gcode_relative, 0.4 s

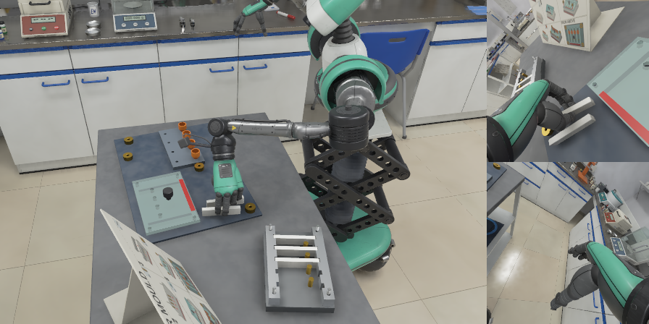R 390 -308 207, 0 0 -100, 100 0 0, 96, tips 15 -12 123, 21 106 124, 4 106 125, -13 107 122, -28 104 102. L 456 531 32, 0 0 -100, 21 -98 0, 6, tips 15 -36 124, 25 -57 125, 8 -58 125, -10 -41 58, -19 -36 58. Base. Camera 398 1369 844, 0 -79 -61, -100 -2 3

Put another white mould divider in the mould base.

T2 G91 G1 X-7.1 Y7.2 Z33.2 A0.0 B0.0 C-0.5 S0.0
